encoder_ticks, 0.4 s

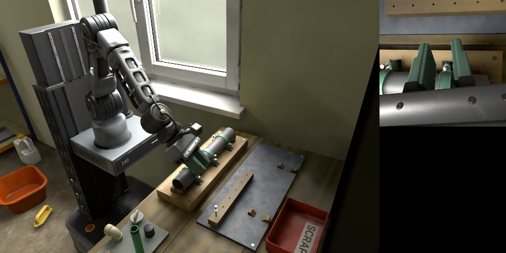R joints 13 16 119 -100 -18 -97, 566 -58 90, 70 15 -70, 20 -98 -1, 23. Torso joints 344. Base. Camera 961 -568 612, -55 66 -51, 79 61 -7
2196,2225,3398,906,1844,948,23,344,0,0,2048

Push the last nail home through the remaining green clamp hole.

2254,2289,3290,967,1810,885,23,344,0,0,2048
